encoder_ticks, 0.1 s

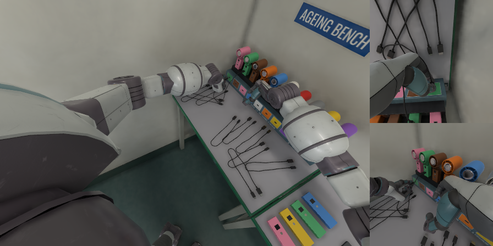R joints 57 21 -60 82 36 -49 63, 793 89 116, 0 50 -86, 100 1 0, 32, tips 24 22 137, 24 94 138, 9 54 93. L joints 60 33 -63 62 48 -36 -149, 938 269 50, 97 -11 -20, 21 15 97, 0, tips 22 -46 153, 26 -69 155, 9 -56 79. Torso joints 555. Base. Camera 107 39 743, 48 31 -82, 54 -84 0
2701,2288,1367,2980,2454,1490,2766,32,24,22,137,24,94,138,9,54,93,2725,2419,1334,2757,2592,1643,353,0,22,-46,153,26,-69,155,9,-56,79,555,0,0,2048

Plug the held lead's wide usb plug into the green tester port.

2701,2288,1367,2980,2454,1490,2766,32,24,22,136,24,94,138,9,54,93,2728,2415,1335,2749,2607,1644,344,0,24,-62,148,27,-52,149,9,-56,79,555,0,0,2048
